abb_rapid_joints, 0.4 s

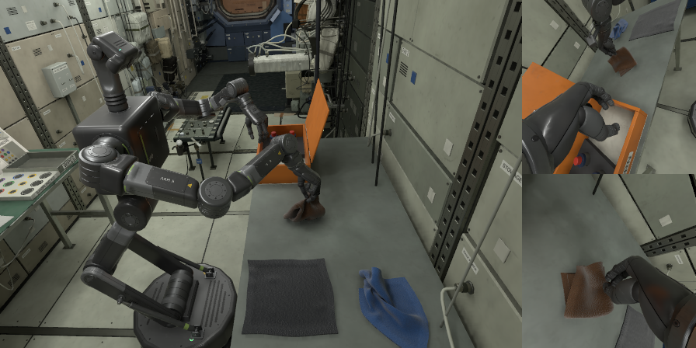R joints 71 6 -66 65 35 -87 44, 601 -31 106, -15 -19 -97, 99 5 -16, 0, tips 19 51 120, 22 67 128, 4 54 127, -10 43 56, -22 42 51. L joints 39 58 -20 122 77 -84 3, 413 252 211, 0 0 -100, -75 66 0, 36, tips 15 -22 124, 24 -72 125, 6 -72 125, -10 -40 66, -21 -39 60. Torso joints 318. Base. Camera 531 -920 797, -8 83 -55, 100 5 -7
T_ROB_R: MoveAbsJ [70.9,6.3,-66.1,64.7,35.4,-86.6,43.5], vmax, fine, tool0;
T_ROB_R: g_MoveTo 0.0;
T_ROB_R: Set_thumb [19.4,51.0,120.3];
T_ROB_R: Set_index [21.7,67.4,127.7];
T_ROB_R: Set_middle [4.4,54.1,126.6];
T_ROB_R: Set_ring [-10.0,43.2,55.9];
T_ROB_R: Set_little [-21.9,41.9,51.1];
T_ROB_L: MoveAbsJ [39.4,58.5,-20.0,121.7,76.7,-83.7,2.6], vmax, fine, tool0;
T_ROB_L: g_MoveTo 35.9;
T_ROB_L: Set_thumb [14.9,-21.5,124.4];
T_ROB_L: Set_index [23.7,-72.3,125.4];
T_ROB_L: Set_middle [6.4,-72.4,125.4];
T_ROB_L: Set_ring [-10.0,-40.0,65.9];
T_ROB_L: Set_little [-21.5,-38.8,60.0];
Set_torso [318.4];
Set_base [0.0,0.0,0.0];

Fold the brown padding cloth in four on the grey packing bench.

T_ROB_R: MoveAbsJ [71.3,6.2,-65.9,66.6,35.5,-88.6,44.4], vmax, fine, tool0;
T_ROB_R: Set_thumb [17.5,62.1,114.4];
T_ROB_R: Set_index [21.5,59.1,125.9];
T_ROB_R: Set_middle [5.3,40.9,119.3];
T_ROB_R: Set_ring [-10.1,42.8,55.4];
T_ROB_R: Set_little [-21.5,41.9,51.1];
T_ROB_L: g_MoveTo 36.0;
T_ROB_L: Set_thumb [14.8,-21.4,124.5];
T_ROB_L: Set_index [23.7,-71.9,125.5];
T_ROB_L: Set_middle [6.3,-72.3,125.0];
T_ROB_L: Set_ring [-10.2,-40.2,65.5];
T_ROB_L: Set_little [-21.2,-39.2,59.6];
Set_base [-0.1,0.1,0.0];
